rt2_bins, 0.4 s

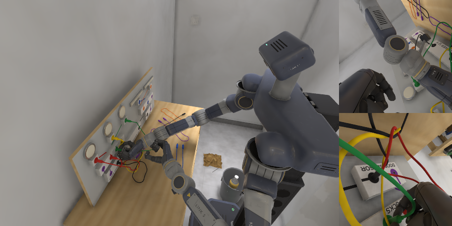R 680 57 167, 100 4 3, -2 85 -53, 1, tips 17 35 106, 18 56 109, 6 45 63, -10 43 56, -22 42 51. L 497 109 280, 98 -19 -4, 19 98 0, 11, tips 18 -29 107, 18 -66 108, 6 -44 74, -10 -40 66, -22 -39 60. Base. Camera 301 626 878, 16 -79 -59, -98 -21 2

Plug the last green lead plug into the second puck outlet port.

0 123 128 128 128 128 128 191 124 97 139 122 162 139 128 127 135 128 127 135 128 126 134 128 128 128 128 128 128 224 128 128 128 128 128 128 128 128 128 128 128 128 128 128 128 128 128 128
